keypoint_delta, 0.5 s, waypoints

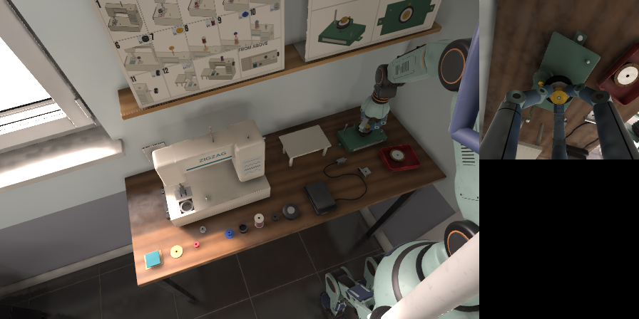R 441 900 720, 0 100 0, 24 0 -97, 22, tips 0 -19 146, 17 10 147, -17 9 146. Base. Camera 1740, -5 84 54, 100 6 0

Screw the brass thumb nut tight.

R500500500464499479536499521t500496500i503501500m497502500 B500500500
